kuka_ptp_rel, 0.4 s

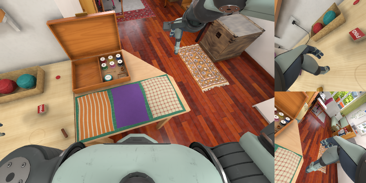R joints 151 30 58 112 64 -12 -12, 489 -144 1067, 0 0 -100, 100 0 0, 81, tips 13 -10 103, 18 89 104, 3 90 105, -11 90 102. L joints 85 135 90 116 52 16 -65, 196 618 841, 0 0 -100, -67 -74 0, 38, tips 13 -14 104, 20 -64 105, 5 -65 105, -9 -34 56. Torso joints 649. Base. Head 0 62. Camera 116 2 1363, 47 0 -88, 0 -100 0

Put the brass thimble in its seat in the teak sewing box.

R: PTP_REL {A1 -0.04, A2 -0.03, A3 -0.02, A4 -0.07, A5 -0.02, A6 0.00, A7 -0.03}
L: PTP_REL {A1 0.20, A2 7.63, A3 -2.58, A4 -6.98, A5 -2.88, A6 -2.82, A7 -3.79}
L: GRIP(38.1)
